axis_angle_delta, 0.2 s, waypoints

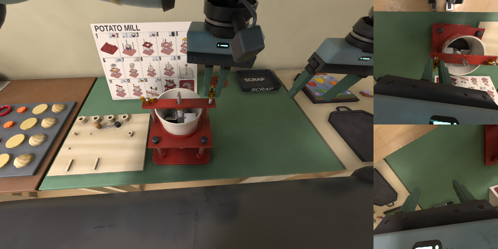R 420 -346 224, 0 -1 -100, 18 98 -1, 81. L 415 -78 255, -1 -1 -100, 22 97 -1, 15. Base. Head -4 56. Camera 194 -4 452, 55 -4 -83, -7 -100 0

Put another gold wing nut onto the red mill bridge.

right position: 0.0 0.0 0.0
left position: -0.2 0.0 0.0; rotation: 0.09 1.00 0.02 0.1; gripper: 0.0
head: 0.0 -0.1
